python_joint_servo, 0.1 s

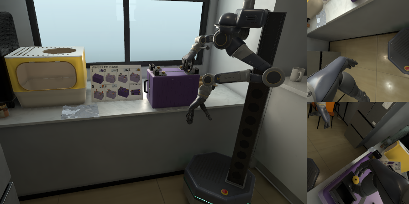R joints 66 79 -103 116 84 -48 -17, 384 -132 967, 0 -2 -100, 41 91 -1, 29, tips 15 25 124, 23 69 125, 6 69 125, -10 39 63, -21 38 57. L joints -13 -57 17 129 0 -63 -1, 128 305 812, -44 26 -86, -90 -4 44, 96, tips 15 12 123, 21 -106 124, 4 -106 125, -13 -107 122, -28 -104 102. Torso joints 638. Base. Camera -150 1357 1392, 44 -80 -41, -87 -50 3
right.servo_j([1.144, 1.383, -1.805, 2.029, 1.462, -0.833, -0.296])
right.gripper.move(0.029)
right.move_thumb(0.015, 0.025, 0.124)
right.move_index(0.023, 0.069, 0.125)
right.move_middle(0.006, 0.069, 0.125)
right.move_ring(-0.010, 0.039, 0.063)
right.move_little(-0.021, 0.038, 0.057)
left.servo_j([-0.228, -0.994, 0.298, 2.247, 0.000, -1.098, -0.021])
left.gripper.move(0.096)
left.move_thumb(0.015, 0.012, 0.123)
left.move_index(0.021, -0.106, 0.124)
left.move_middle(0.004, -0.106, 0.125)
left.move_ring(-0.013, -0.107, 0.122)
left.move_little(-0.028, -0.104, 0.102)
torso.move(0.638)
base.move(0.000, 0.000, 0.000)

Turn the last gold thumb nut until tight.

right.servo_j([1.075, 1.346, -1.740, 1.863, 1.777, -1.010, -0.859])
right.move_ring(-0.010, 0.039, 0.065)
right.move_little(-0.021, 0.038, 0.058)
left.servo_j([-0.229, -0.993, 0.299, 2.248, 0.001, -1.099, -0.021])
